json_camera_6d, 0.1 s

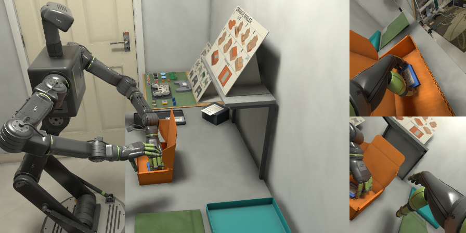R -116 179 1420, 49 62 61, 78 -63 1, 96, tips 15 -10 124, 21 104 125, 4 104 125, -13 105 122, -28 103 103. L -111 238 1678, 0 86 52, -20 -51 84, 72, tips 15 -7 124, 21 -95 127, 4 -92 125, -13 -92 122, -28 -106 100. Base. Camera 1850, -1 -86 -52
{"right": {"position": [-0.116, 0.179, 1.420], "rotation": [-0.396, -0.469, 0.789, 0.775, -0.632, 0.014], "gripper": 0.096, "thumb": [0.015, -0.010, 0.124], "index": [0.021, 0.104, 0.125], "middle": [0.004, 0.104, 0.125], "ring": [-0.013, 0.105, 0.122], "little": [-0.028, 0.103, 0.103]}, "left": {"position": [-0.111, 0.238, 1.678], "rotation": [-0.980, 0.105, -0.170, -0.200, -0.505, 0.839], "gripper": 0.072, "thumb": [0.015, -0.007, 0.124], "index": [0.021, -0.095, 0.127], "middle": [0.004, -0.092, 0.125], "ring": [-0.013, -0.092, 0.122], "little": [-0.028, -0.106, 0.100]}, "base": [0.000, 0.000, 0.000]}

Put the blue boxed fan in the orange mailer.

{"right": {"position": [-0.115, 0.179, 1.420], "rotation": [-0.396, -0.468, 0.790, 0.775, -0.632, 0.014], "gripper": 0.096, "thumb": [0.015, -0.009, 0.124], "index": [0.021, 0.104, 0.125], "middle": [0.004, 0.105, 0.125], "ring": [-0.013, 0.105, 0.122], "little": [-0.028, 0.103, 0.103]}, "left": {"position": [-0.111, 0.238, 1.679], "rotation": [-0.980, 0.105, -0.171, -0.200, -0.505, 0.839], "gripper": 0.055, "thumb": [0.015, -0.034, 0.121], "index": [0.021, -0.087, 0.128], "middle": [0.004, -0.079, 0.124], "ring": [-0.012, -0.087, 0.122], "little": [-0.028, -0.106, 0.100]}, "base": [0.000, 0.000, 0.000]}
